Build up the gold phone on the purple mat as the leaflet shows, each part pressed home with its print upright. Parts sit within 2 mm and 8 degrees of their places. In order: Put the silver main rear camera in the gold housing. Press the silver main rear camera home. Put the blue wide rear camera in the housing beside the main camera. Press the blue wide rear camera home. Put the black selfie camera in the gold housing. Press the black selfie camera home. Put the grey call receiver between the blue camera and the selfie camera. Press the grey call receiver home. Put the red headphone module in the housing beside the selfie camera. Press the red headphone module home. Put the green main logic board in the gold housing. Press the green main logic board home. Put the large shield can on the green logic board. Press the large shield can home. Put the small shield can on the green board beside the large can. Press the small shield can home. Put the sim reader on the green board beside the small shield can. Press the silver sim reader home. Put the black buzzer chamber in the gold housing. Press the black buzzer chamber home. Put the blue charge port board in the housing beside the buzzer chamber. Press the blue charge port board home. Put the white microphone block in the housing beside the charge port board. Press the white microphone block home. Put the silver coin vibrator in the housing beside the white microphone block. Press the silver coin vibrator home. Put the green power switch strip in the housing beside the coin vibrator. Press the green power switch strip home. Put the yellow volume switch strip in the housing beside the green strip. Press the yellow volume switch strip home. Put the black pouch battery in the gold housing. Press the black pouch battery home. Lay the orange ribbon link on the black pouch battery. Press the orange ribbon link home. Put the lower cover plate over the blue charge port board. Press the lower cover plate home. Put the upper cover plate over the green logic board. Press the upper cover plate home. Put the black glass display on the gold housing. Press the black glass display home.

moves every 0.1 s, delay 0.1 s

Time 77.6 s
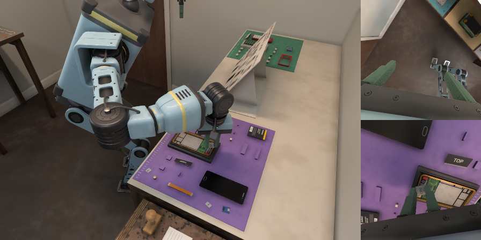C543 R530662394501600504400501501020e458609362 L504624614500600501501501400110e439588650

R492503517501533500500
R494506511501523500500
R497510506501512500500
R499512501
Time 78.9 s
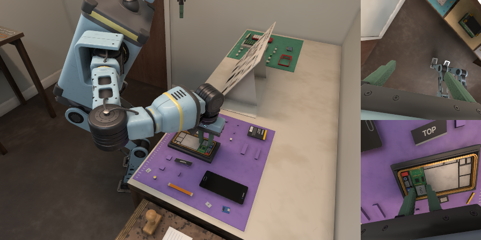C543 R527667401503600505411501545025e457610362 L504624614500600501501501400110e439588650

hold
R500497500
R500495500
R497496502499500500500
R493498504498500501500
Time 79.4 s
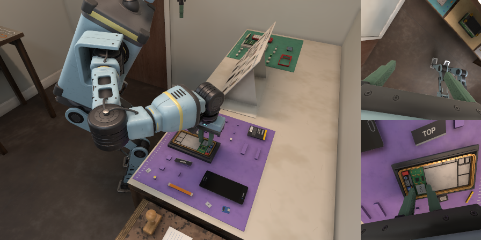C543 R527666401503600505411501545025e457610362 L504624614500600501501501400110e439588650

R492500505497500502500
R493502505497500501500
R495506503
R498509501
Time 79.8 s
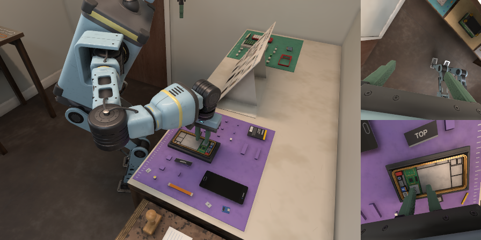C543 R524667403502600501410501545025e457610362 L504624614500600501501501400110e439588650

R499512500
R500513500
R500513500500500501500
hold
